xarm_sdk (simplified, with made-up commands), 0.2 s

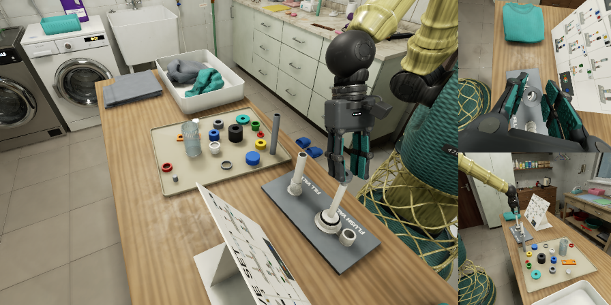R 689 -105 224, 26 44 -86, 86 -51 0, 37. Camera 1102 39 612, -43 -60 -67, -79 61 -3
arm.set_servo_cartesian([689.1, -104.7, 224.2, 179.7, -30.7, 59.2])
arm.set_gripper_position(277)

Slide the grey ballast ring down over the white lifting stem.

arm.set_servo_cartesian([686.2, -97.5, 220.0, 179.3, -31.1, 60.3])
arm.set_gripper_position(203)
